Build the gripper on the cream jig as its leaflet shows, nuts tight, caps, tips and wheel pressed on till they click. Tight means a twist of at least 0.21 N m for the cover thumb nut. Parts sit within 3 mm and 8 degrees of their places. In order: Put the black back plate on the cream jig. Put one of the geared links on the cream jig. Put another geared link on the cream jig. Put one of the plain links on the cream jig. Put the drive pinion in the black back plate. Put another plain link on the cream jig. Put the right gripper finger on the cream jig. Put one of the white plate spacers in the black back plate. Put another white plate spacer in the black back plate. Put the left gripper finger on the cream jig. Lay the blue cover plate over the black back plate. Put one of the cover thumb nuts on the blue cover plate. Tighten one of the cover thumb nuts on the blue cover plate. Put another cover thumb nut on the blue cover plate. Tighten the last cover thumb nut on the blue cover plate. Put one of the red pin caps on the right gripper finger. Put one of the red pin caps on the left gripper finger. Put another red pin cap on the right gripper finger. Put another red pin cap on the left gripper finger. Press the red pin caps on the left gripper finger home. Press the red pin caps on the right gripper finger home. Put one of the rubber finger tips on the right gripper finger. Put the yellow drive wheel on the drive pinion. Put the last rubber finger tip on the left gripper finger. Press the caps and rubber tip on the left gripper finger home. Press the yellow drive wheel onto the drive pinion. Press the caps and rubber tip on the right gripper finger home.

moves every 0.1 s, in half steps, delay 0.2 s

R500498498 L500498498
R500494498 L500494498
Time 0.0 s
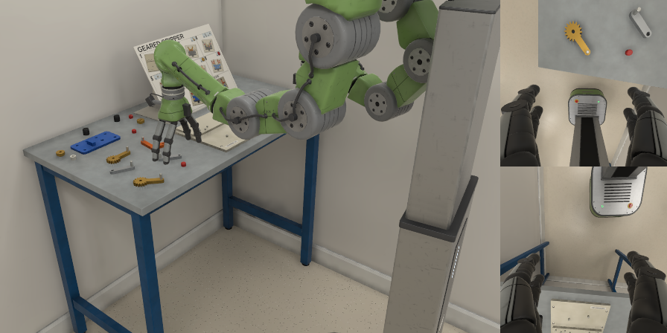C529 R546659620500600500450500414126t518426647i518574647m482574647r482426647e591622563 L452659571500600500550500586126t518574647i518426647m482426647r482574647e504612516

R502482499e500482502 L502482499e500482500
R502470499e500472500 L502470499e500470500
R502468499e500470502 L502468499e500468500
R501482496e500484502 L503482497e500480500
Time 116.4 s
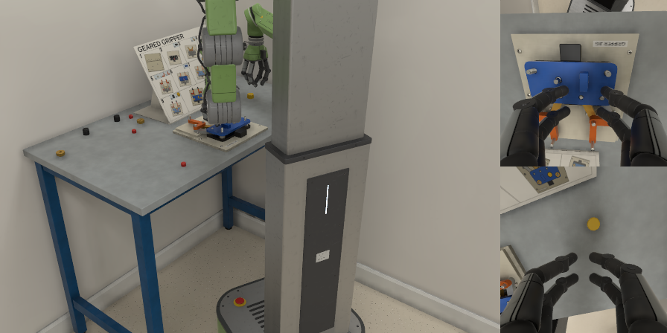C529 R508670737500600499579501561016t519484647i518516646m482516646r482484647e549609671 L474676663504600506437507423047t519532646i518470646m482471646r482530646e483635585

L370498518498496501500
L362498516497496503500
L359498513497494503500
L359498511497494505500
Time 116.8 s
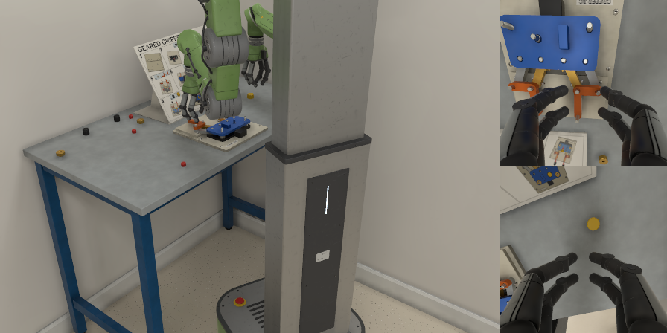C529 R508670737500600499579501561016t519484647i518516646m482516646r482484647e549609671 L454675667504600505439506421046t519532646i518469646m482469646r482531646e481635596

L359498513497494505500
L361496520497494505500
L364496533497494503500
L375500550497494503500
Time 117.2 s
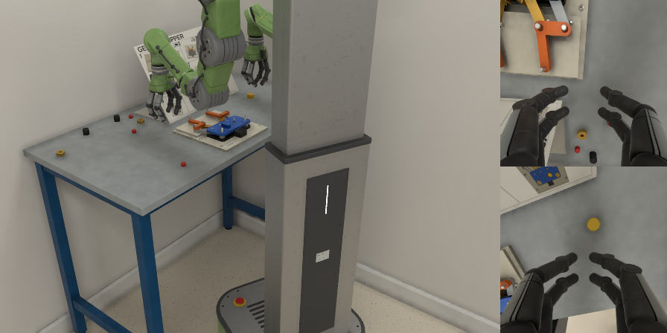C529 R508670737500600500579501561016t519484647i518516646m482516646r482484647e549609671 L425675670502600503442504418046t519532646i518469646m482469646r482531646e470632609

L408508576499494504500
L443518593499496506500
L478532575499496504500
L499538545
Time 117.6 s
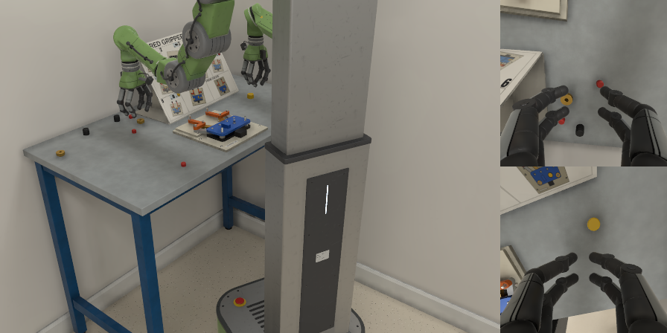C529 R507670737500600500579501561016t519484647i518516646m482516646r482484647e549609671 L400676680502600500446501416046t519532646i518469646m482469646r482531646e452623625

L508526516
L507508506
L504500499
L502500499501500502500
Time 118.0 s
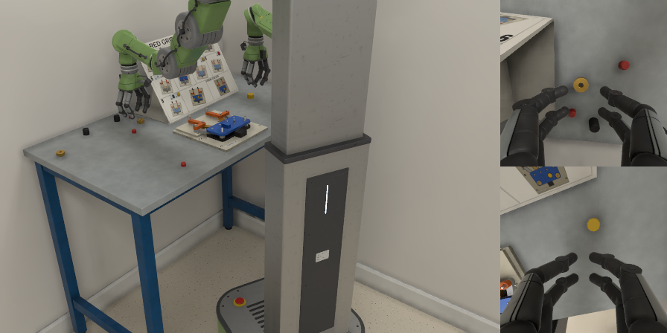C529 R507670737500600499579501561016t519484647i518516646m482516646r482484647e549609671 L397683691501600499447499415046t519532646i518469646m482469646r482531646e447617633

hold
hold
hold
hold
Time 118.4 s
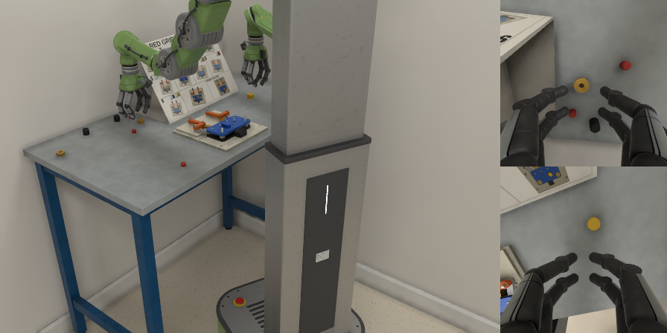C529 R507670736500600499579501561016t519484647i518516646m482516646r482484647e549609671 L397683691499600500447500415046t519532646i518469646m482469646r482531646e448618633

L503496497
hold
L502496499
hold
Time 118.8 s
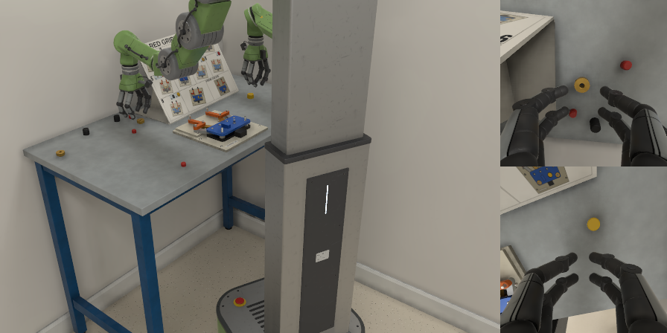C529 R507670737500600499579501561016t519484647i518516646m482516646r482484647e549609671 L397683691499600500447500415046t519532646i518469646m482469646r482531646e448618633

hold
hold
L504516501t500495500i500505500m500505500r500495500
L505532503500500498500t500489500i500510500m500510500r500489500
L506534501t500488500i500511500m500511500r500488500
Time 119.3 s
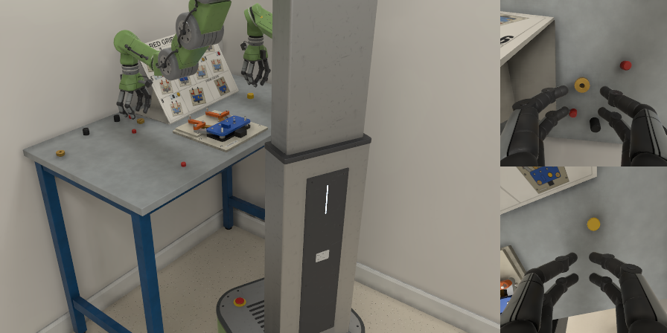C529 R507670737500600499579501561016t519484647i518516646m482516646r482484647e549609671 L397683692499600500447500415046t519531646i518469646m482470646r482531646e448618633

L502524500t500498500i500503500m500502500r500497500
L500512498t500497499i500505499m500505499r500495499
Lt500497499i500505499m500505499r500495499
Lr500495499
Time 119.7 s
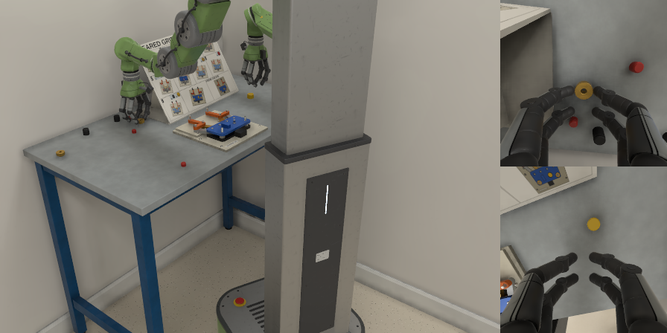C529 R507670737500600499579501561016t519484647i518516646m482516646r482484647e549609671 L397689692501600500447500415028t519522646i518478646m482478646r482522646e447617634

hold
Lt500497500i500505499
Lm500501500
Lt500496499r500499500
hold
L502496499
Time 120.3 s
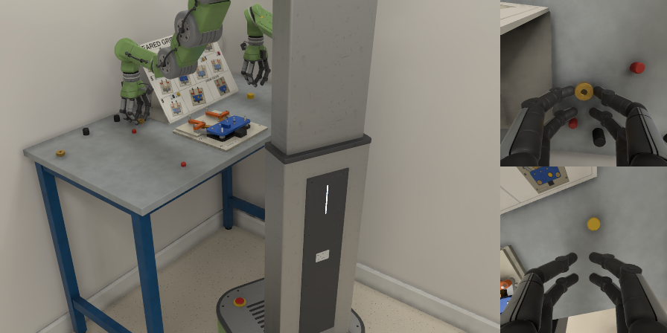C529 R507670737500600499579501561016t519484647i518516646m482516646r482484647e549609671 L397690692500600500447500415024t519520647i518480646m482484645r482517645e447618634

L502492499
L502486499
L502480499
L502472499
L500466500
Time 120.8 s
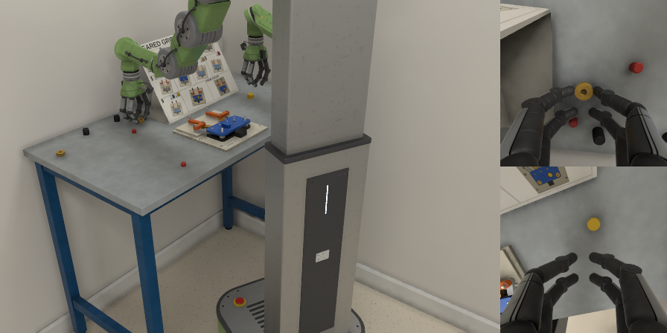C529 R507670737500600499579501561016t519484647i518516646m482516646r482484647e549609671 L397688692500600500447500415024t519520646i518480646m482484645r482516645e448618633

L502468499
L502474499
L502484499
hold
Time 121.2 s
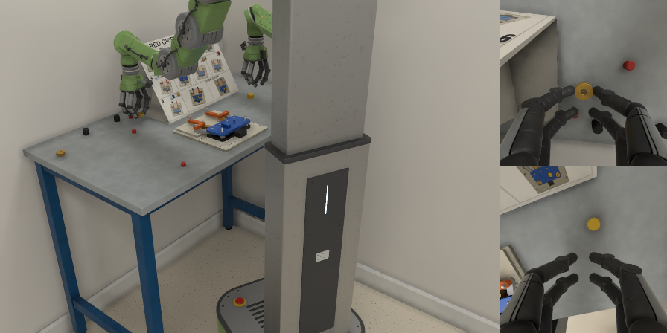C529 R507670737500600499579501561016t519484647i518516646m482516646r482484647e549609671 L397683692500600500447500415024t519520646i518480646m482484645r482516645e448618633

hold
hold
L505478489
L509460473
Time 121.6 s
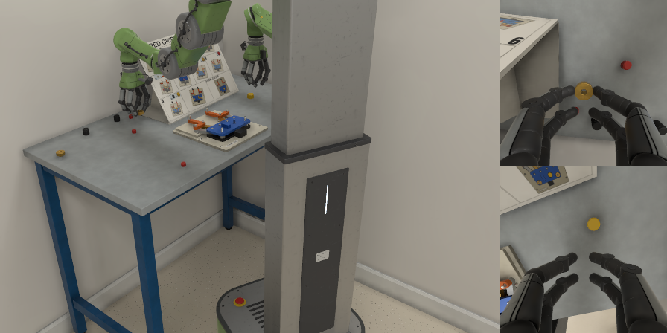C529 R507670737500600499579501561016t519484647i518516646m482516646r482484647e549609671 L397681692500600500447500415024t519520646i518480646m482484645r482516645e448618633

L527456441
L551468409
L583482403
L610492418
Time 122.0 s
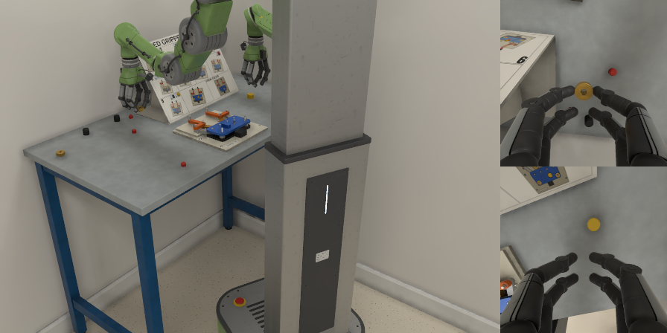C529 R507670737500600499579501561016t519484647i518516646m482516646r482484647e549609671 L401674684500600501447500415024t519520646i518480646m482484645r482516645e451621629

L631500445
L641502468
L645502488
L646502498498502500500
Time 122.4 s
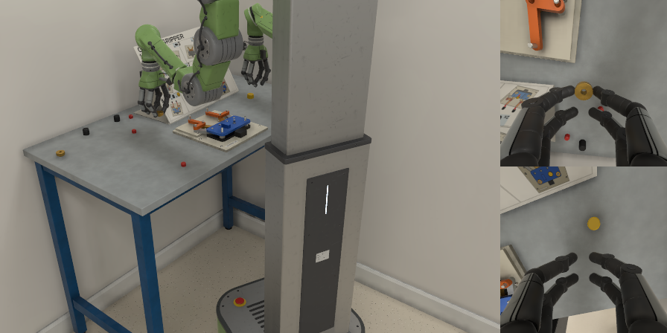C529 R508670736500600499579501561016t519484647i518516646m482516646r482484647e549609671 L423673669499600501447501415024t519520646i518480646m482484645r482516645e467631612

L644500508
L645500512
L646500517
L644502518
